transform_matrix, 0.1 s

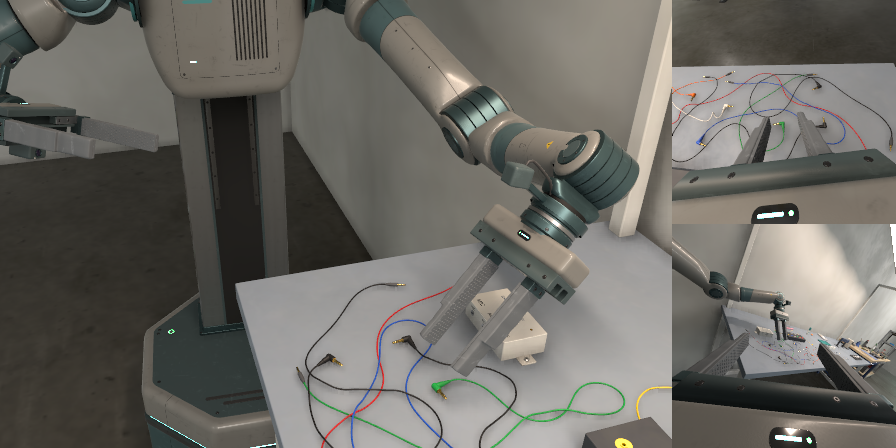R 541 -173 213, 53 85 -7, 81 -48 34, 128. L 830 182 51, 19 -68 -71, -96 -27 0, 50. Camera 1389 -68 564, -85 18 -50, 21 98 0
right matrix: -0.251 0.811 0.528 0.541 0.234 -0.478 0.846 -0.173 0.939 0.336 -0.070 0.213; gripper: 0.128
left matrix: 0.195 -0.963 0.188 0.830 -0.684 -0.271 -0.678 0.182 0.703 0.004 -0.711 0.051; gripper: 0.050

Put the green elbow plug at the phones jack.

right matrix: -0.251 0.812 0.527 0.540 0.235 -0.477 0.847 -0.172 0.939 0.337 -0.070 0.214
left matrix: 0.190 -0.964 0.186 0.834 -0.693 -0.266 -0.670 0.182 0.695 -0.001 -0.719 0.043
